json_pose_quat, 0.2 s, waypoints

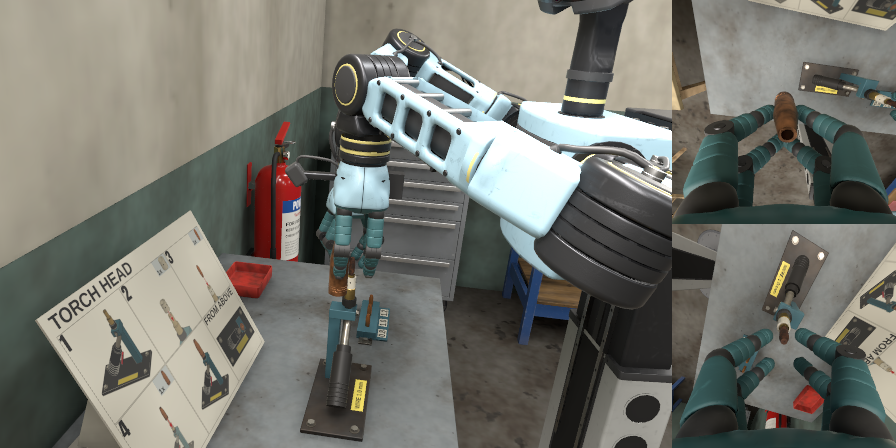R 399 10 237, 0 0 -100, 95 32 0, 22, tips 18 -19 131, 19 19 131, -19 19 131, -19 -19 131. L 401 236 325, 1 0 -100, 0 -100 0, 16, tips 19 17 130, 19 -15 130, -19 -5 130, -19 5 130. Base. Camera 435 858 602, -1 -94 -34, -100 -1 7
{"right": {"position": [0.399, 0.010, 0.237], "rotation": [0.000, -0.582, -0.813, 0.000], "gripper": 0.022, "thumb": [0.018, -0.019, 0.131], "index": [0.019, 0.019, 0.131], "middle": [-0.019, 0.019, 0.131], "ring": [-0.019, -0.019, 0.131]}, "left": {"position": [0.401, 0.236, 0.325], "rotation": [0.001, -1.000, 0.001, -0.003], "gripper": 0.016, "thumb": [0.019, 0.017, 0.130], "index": [0.019, -0.015, 0.130], "middle": [-0.019, -0.005, 0.130], "ring": [-0.019, 0.005, 0.130]}, "base": [0.000, 0.000, 0.000]}

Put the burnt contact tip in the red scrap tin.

{"right": {"position": [0.387, 0.010, 0.237], "rotation": [0.000, -0.815, -0.579, 0.001], "thumb": [0.018, -0.020, 0.131], "middle": [-0.019, 0.018, 0.131]}, "left": {"rotation": [-0.003, -1.000, 0.003, 0.001], "gripper": 0.002, "thumb": [0.019, -0.010, 0.116], "index": [0.022, 0.027, 0.098], "middle": [-0.019, 0.035, 0.094], "ring": [-0.019, -0.035, 0.094]}, "base": [0.001, 0.000, 0.000]}
